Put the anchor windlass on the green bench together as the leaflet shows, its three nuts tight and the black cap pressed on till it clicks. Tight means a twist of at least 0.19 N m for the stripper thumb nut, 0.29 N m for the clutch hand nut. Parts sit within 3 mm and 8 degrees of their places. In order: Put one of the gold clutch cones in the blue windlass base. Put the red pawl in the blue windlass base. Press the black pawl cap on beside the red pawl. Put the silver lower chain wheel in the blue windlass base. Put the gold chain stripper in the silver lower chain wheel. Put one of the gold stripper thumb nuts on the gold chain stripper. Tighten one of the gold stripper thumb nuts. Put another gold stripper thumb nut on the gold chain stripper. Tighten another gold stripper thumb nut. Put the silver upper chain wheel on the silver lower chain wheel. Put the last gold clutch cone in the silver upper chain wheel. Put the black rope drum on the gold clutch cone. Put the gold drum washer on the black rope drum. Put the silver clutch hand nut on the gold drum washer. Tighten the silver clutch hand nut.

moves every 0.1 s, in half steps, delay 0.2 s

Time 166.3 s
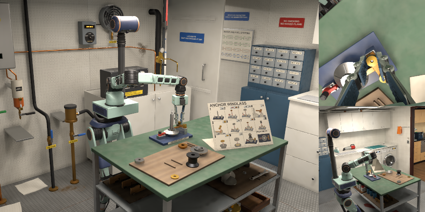C517 R536675755499600499598501518023e458592716

R497500497501610498500
R497500497498610499500e500472513
R497500497500610500500
R496500499500612500500
R496500499500610500500
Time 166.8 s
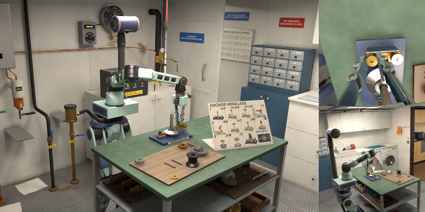C517 R536675755499600499557500418023e458585719

R497500500500612500500e502466520
R497500500500612500500
R496500502500610500500
R496500502500612500500e502466523
R496500502501610498500
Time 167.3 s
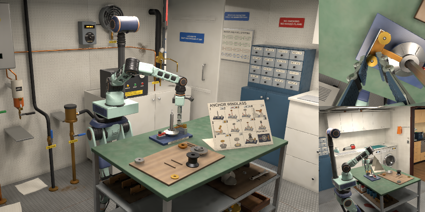C517 R536675754499600499457498410023e459575725

R496500502501610498500
R497500503501610498500
R497500503501610498500
R497500503501610498500e505470531
R496500505501610498500
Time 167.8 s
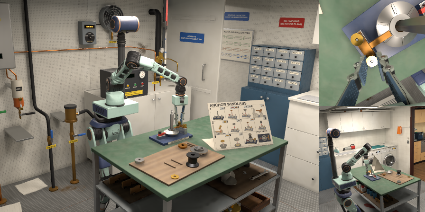C517 R536675754499600499400499492023e460566733

R498500506501612498500
R498502506500610500500
R499502504500602500500e507478532
R499502504500566500500
hold
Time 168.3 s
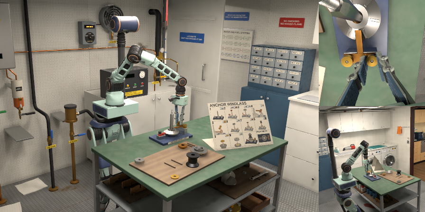C517 R536675754499600499433500574023e462559742

R499500504500504500500
hold
R499500504500500500512
hold
hold
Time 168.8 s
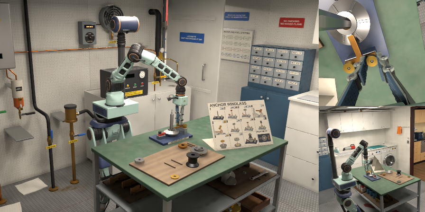C517 R536675754499600499441500581026e462559743

hold
R500502500500494500500
R500502500500458500500
R500500500500418500500
R500500497500400500500
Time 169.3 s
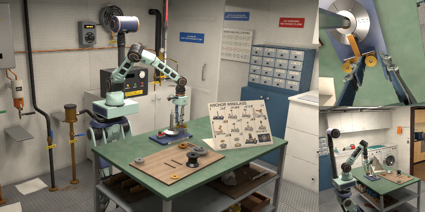C517 R536675755499600499431500572035e462560741

R500500500500398500500e490528463
R500500500500398500500
R501500498500398500500
R500500500499398502500
R500500500499398502500e495532469
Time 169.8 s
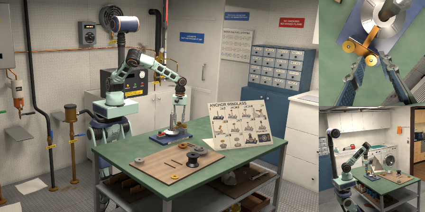C517 R536675755499600499401499483035e460567732

R500500500500396500500
R500502497500398500500
R500500500499398502500
R500500500499398502500e497536476
R500500500500400500500
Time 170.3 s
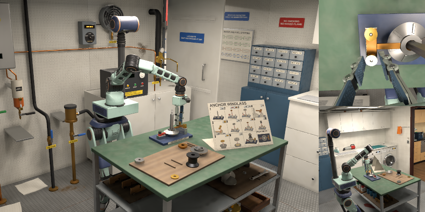C517 R536675755499600499468498405035e459575725

R500500500500396500500
R500500500499396502500
R500502500499400502500e500532482
R501502498500398500500
R498500499500398500500
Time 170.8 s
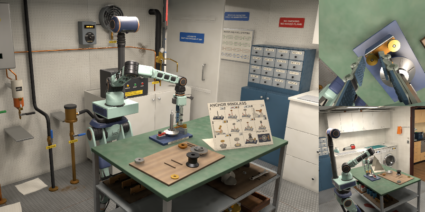C517 R536675755499600499553499415035e458584719

R499500502499400502500e500530487
R500500500499400502500
R501500498499398502500
R501500498499396502500e501526490
R499502502499396502500
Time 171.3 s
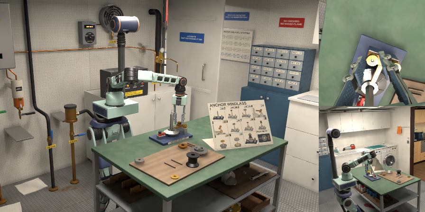C517 R536675754499600499600501496035e458591716

R500502500499398502500e498524490
R500500500500398500500
R500500500499398502500e501526493
R500500500499398502500
R500500500499404502500
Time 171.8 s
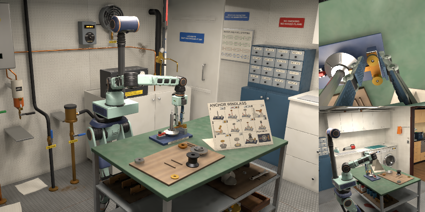C517 R536675755499600499558501581035e458598714

R500500500500444500500
R500500500500480500500
hold
R500500500500502500465
hold
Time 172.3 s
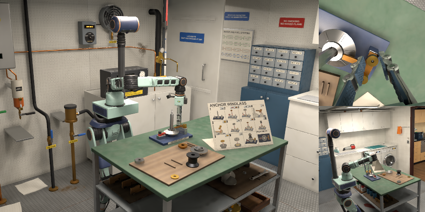C517 R536675755500600499515501599035e458600713

hold
hold
hold
hold
R498500499499506502500
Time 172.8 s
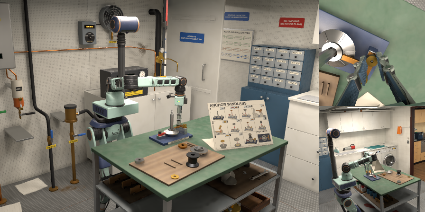C517 R536675755500600499516501599023e458600713

R498500499500544500500e502498501
R498500499500584500500
R498500499500602500500
R500500497501606498500e499482504
R500500497501604498500
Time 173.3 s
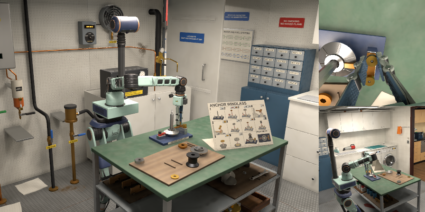C517 R536675755499600499570502571023e458597714

R497500497501606498500
R497500497501608498500
R497500497501606498500e496476507
R497500497500606500500
R497500497500606500500
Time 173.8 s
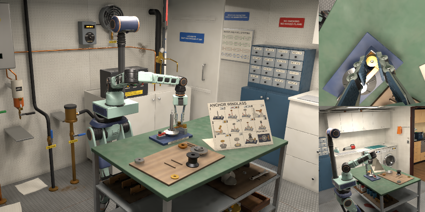C517 R536675755499600499598501480023e458591716

R497500497500608500500e498472512
R497500497500608500500
R496500499500606500500
R496500499500606500500e498470514
R496500499500604500500
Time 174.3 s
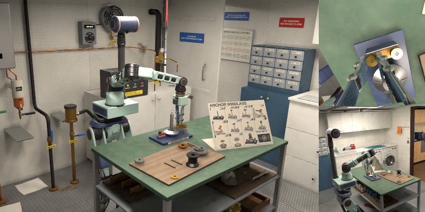C517 R536675755499600499544500410023e458583720

R497500500500606500500
R496500502500608500500e500468521
R496500502501604498500
R496500502501604498500
R496500502500606500500
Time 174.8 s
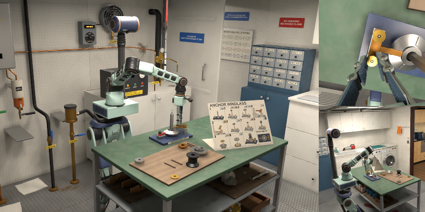C517 R536675754499600499449499414023e459575725

R497500503500606500500e505470525
R497500503500604500500
R497500503501604498500
R497500503501604498500
R496500505501604498500
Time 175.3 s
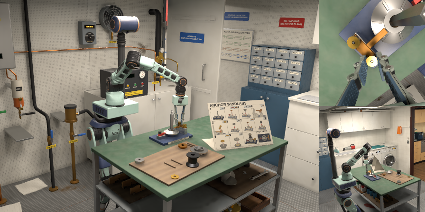C517 R536675754499600499400499498023e460566733

R498500506501606498500e507472532
R498500506500606500500
R499500504500596500500
R499500504500560500500
R499500504500522500500
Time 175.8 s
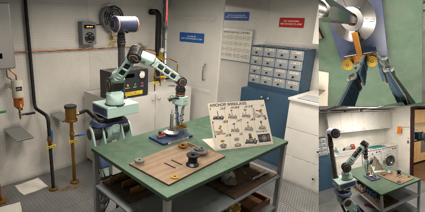C517 R536675754499600499442500581023e463559742

hold
hold
R499500504500500500512
hold
hold
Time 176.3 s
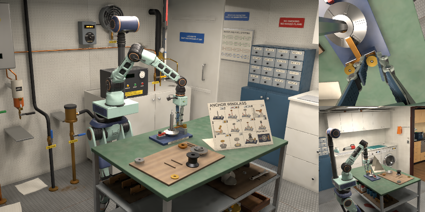C517 R536675754499600499450500587029e463558743

hold
R500500500500492500500
R500500500500456500500
R500500500500418500500e490522468
R501500498500400500500
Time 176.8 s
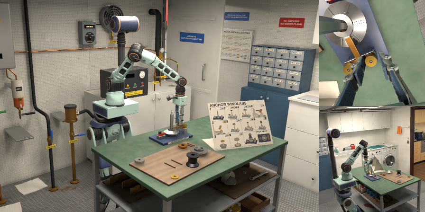C517 R536675755499600499438500579035e462559742

R501500498500396500500
R500500500499396502500
R498502499499398502500
R500502500500398500500e492532467
R500500500500400500500
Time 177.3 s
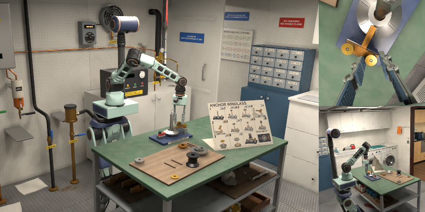C517 R536675755499600499400499493035e460566733

R500500500500398500500
R500500500499398502500e495534472
R500500497499398502500
R500500497500398500500
R500500500500396500500
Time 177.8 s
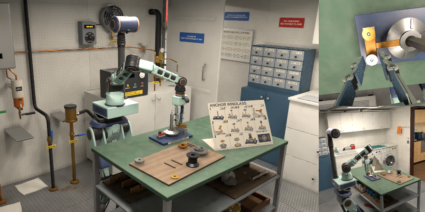C517 R536675755499600499449498414035e459575725

R500500500499400502500e500534479
R500500500499396502500
R500502500499398502500
R500500500499398502500
R500500500500398500500e499532483
